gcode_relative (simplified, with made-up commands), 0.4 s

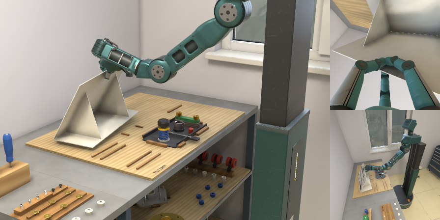R 695 -104 1067, 61 -45 -65, 54 84 -7, 0, tips 0 -5 151, 6 3 151, -9 5 151. Base. Camera -611 1579 1629, 49 -81 -33, -86 -52 0

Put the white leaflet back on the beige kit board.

G91 G1 X-1.8 Y-10.0 Z-24.6 A0.2 B-0.2 C-2.8 S33.1
